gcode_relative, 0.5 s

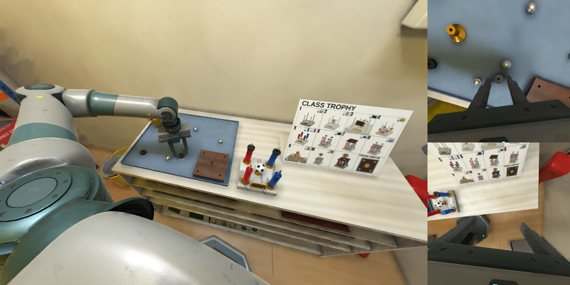R 527 -371 356, 0 0 -100, 0 -100 0, 128. L 427 384 36, 0 0 -100, 69 -73 0, 46. Head 28 49. Camera 123 37 605, 58 31 -75, 47 -88 0

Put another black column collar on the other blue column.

T1 G91 G1 X0.3 Y0.2 Z-0.1
T2 G91 G1 X0.6 Y-0.3 Z-11.2 A0.0 B0.1 C-0.6 S46.2
